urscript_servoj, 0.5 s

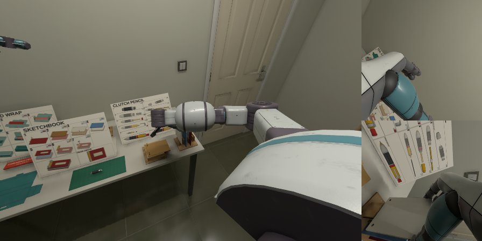R joints 56 61 -65 109 15 -101 46, 605 -499 192, -24 -66 -71, 94 -33 0, 68, tips 21 -3 154, 21 116 155, 9 55 80. L joints 63 13 -18 118 26 -89 98, 717 18 692, 47 -83 -30, -86 -51 4, 119, tips 21 14 152, 30 -130 154, 6 -130 154. Torso joints 568. Base. Head -42 38. Camera 92 -58 760, 58 -53 -62, -67 -74 0
servoj([0.9731, 1.0660, -1.1408, 1.9078, 0.2618, -1.7672, 0.8020]) # right
rq_move(109) # right
set_thumb([0.021, -0.003, 0.154]) # right
set_index([0.021, 0.116, 0.155]) # right
set_middle([0.009, 0.055, 0.080]) # right
servoj([1.0961, 0.2344, -0.3163, 2.0642, 0.4535, -1.5545, 1.7178]) # left
rq_move(0) # left
set_thumb([0.021, 0.014, 0.152]) # left
set_index([0.030, -0.130, 0.154]) # left
set_middle([0.006, -0.130, 0.154]) # left
set_torso([0.568])
set_base([0.000, 0.000, 0.0000])
set_head([-0.7344, 0.6707])

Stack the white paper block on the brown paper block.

servoj([0.9352, 1.1633, -0.9793, 1.9855, 0.4952, -1.6008, 0.9118]) # right
rq_move(142) # right
set_thumb([0.022, 0.026, 0.155]) # right
set_index([0.023, 0.086, 0.156]) # right
